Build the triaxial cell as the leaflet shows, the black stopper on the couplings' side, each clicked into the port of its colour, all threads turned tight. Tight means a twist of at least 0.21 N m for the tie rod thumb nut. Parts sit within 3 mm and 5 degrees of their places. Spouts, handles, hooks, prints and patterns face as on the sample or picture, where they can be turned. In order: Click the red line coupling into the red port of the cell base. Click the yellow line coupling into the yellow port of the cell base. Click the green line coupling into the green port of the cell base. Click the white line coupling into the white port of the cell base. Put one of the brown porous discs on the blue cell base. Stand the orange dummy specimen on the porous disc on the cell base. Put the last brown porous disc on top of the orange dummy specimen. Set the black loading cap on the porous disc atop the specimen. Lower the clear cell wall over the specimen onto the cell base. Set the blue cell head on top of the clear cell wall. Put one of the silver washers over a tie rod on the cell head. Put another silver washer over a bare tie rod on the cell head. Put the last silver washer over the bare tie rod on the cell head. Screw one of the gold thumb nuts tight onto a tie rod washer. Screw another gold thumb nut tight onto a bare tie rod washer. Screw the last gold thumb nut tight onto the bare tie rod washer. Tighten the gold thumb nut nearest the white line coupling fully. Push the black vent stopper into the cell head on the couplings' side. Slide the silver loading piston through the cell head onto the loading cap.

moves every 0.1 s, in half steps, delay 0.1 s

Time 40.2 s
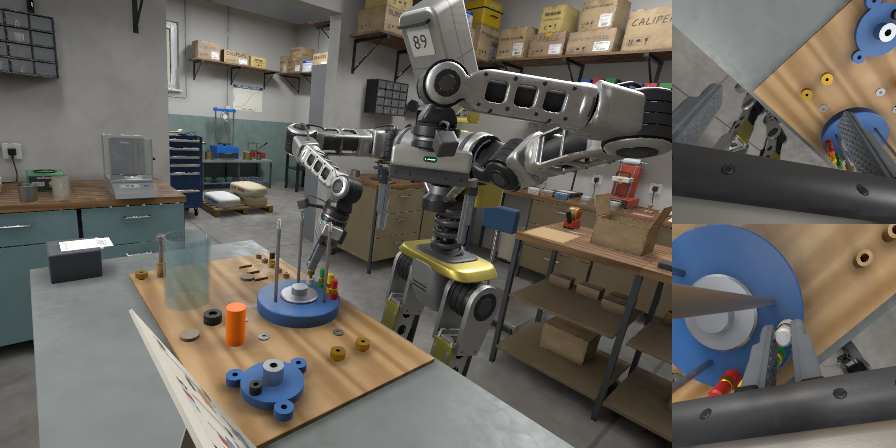C515 R487594479466594495485500599015e470518540 L533541393500600500404500529110e605493392

R500520500
R500524500
R500524500
R498528501
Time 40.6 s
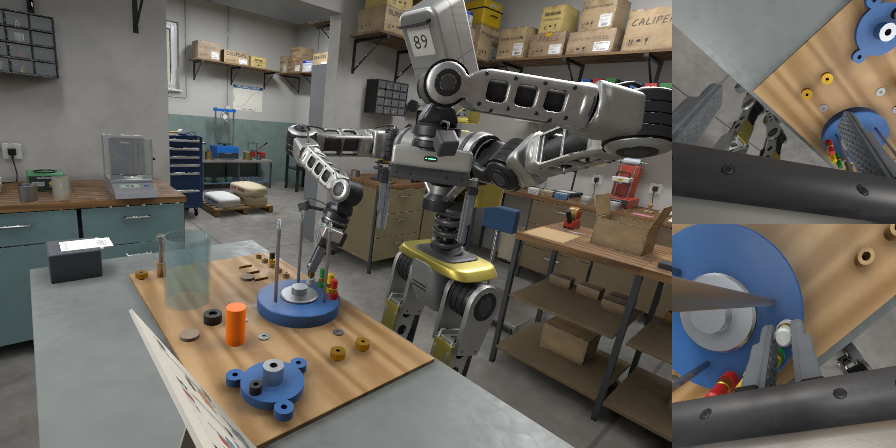C515 R488595479465594495485500599014e471519539 L533540393500600500404500529110e605493392

R498532501
R498536501501500497500
R498540501
hold
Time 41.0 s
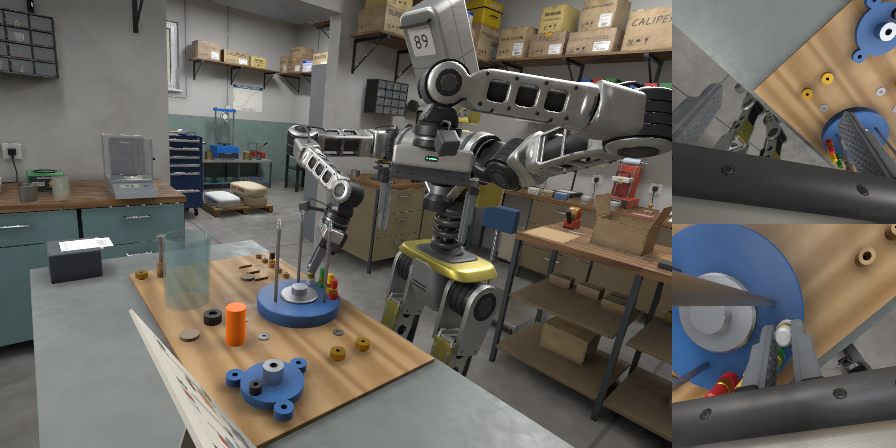C515 R488596479464593495485500599014e471520539 L533540393500600500404500529110e605493392

hold
R498520501
R498510501
R500502500
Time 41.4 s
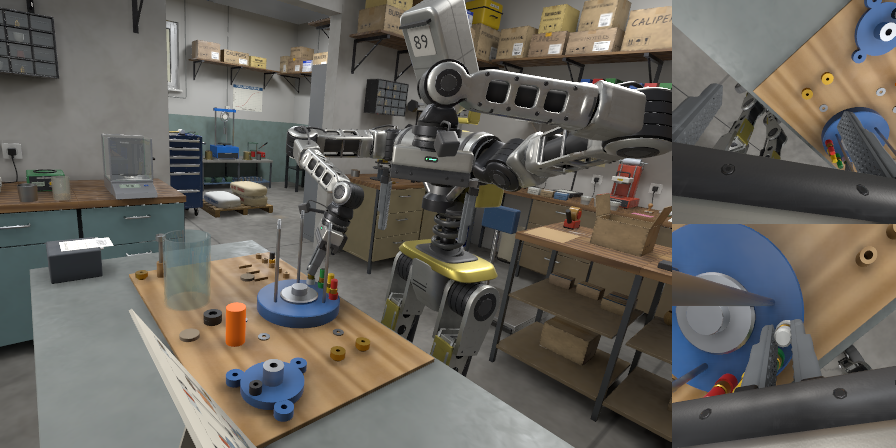C515 R488596479465593495485500599014e471520539 L533541393500600500404500529110e605493392

R500494500
R500492500
hold
hold
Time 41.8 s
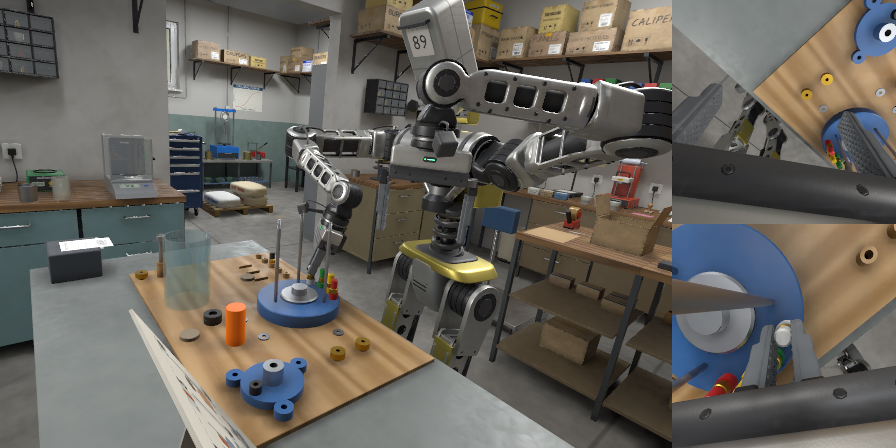C515 R487596479466594495485500599014e470520539 L533541393500600500404500529110e605493392

R501500502
hold
hold
hold
R500500500
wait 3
R500500500500500500510
